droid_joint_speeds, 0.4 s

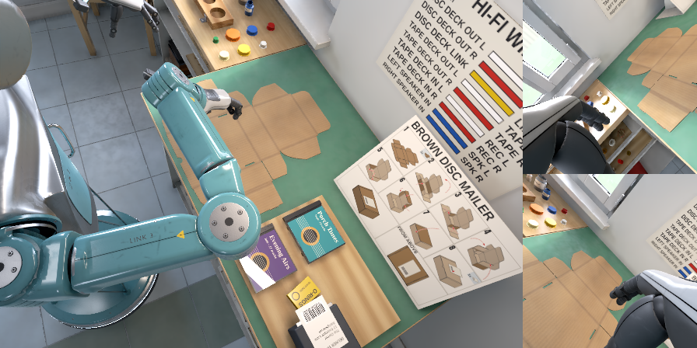R joints 109 21 -88 115 61 -90 88, 490 -16 984, 0 0 -100, 99 10 0, 96, tips 15 -12 123, 21 106 124, 4 106 125. L joints 12 73 18 136 69 -85 35, 420 352 972, -1 1 -100, -100 9 1, 96, tips 15 12 123, 21 -106 124, 4 -106 125. Torso joints 232. Base. Camera 289 -439 1660, 32 32 -89, 87 -47 14

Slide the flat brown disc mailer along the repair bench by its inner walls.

[-0.11, 0.36, -0.05, 0.11, -0.10, 0.30, -0.36, 0.00, 0.000, 0.000, 0.000, 0.000, 0.000, 0.000, 0.000, 0.000, 0.000, 1.11, -0.11, -1.31, -0.13, -0.17, 0.09, 0.04, 0.00, 0.000, 0.000, 0.000, 0.000, 0.000, 0.000, 0.000, 0.000, 0.000, 0.000, 0.000, 0.001, 0.001]
